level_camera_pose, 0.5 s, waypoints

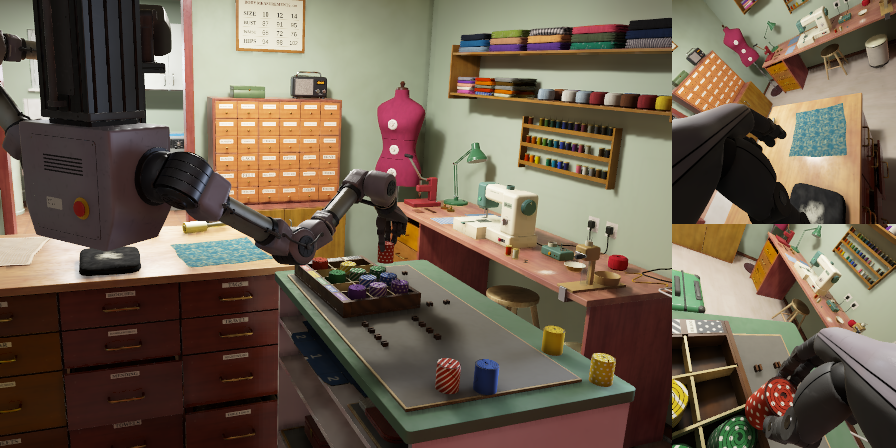R 164 502 1787, 0 100 0, 44 1 90, 37, tips 15 20 124, 23 72 125, 5 71 125, -12 43 56, -28 40 51. L -680 167 1954, 0 100 0, -50 0 -87, 96, tips 15 12 123, 26 -105 124, 5 -106 125, -16 -106 122, -40 -102 103. Base. Camera 1545, 1 24 97, 100 -3 0
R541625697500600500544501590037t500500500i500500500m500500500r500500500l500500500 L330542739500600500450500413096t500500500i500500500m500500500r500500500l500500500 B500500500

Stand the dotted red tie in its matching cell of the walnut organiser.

R541625697500600500544500590022t501512498i499493499m500494499r500499500l500499501 L330542738500600500450500413096 B513557546
